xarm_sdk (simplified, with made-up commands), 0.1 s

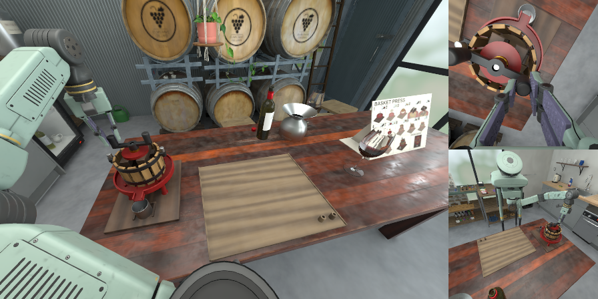R 646 375 267, 0 0 -100, -59 81 0, 21. Base. Head 0 40. Camera 241 0 554, 77 0 -64, 0 -100 0
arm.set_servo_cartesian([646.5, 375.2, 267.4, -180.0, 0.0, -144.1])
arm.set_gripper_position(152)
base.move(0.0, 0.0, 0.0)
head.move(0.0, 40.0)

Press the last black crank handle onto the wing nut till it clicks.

arm.set_servo_cartesian([646.4, 375.1, 269.9, -179.6, 0.0, -144.1])
arm.set_gripper_position(83)
base.move(0.0, 0.1, 0.0)
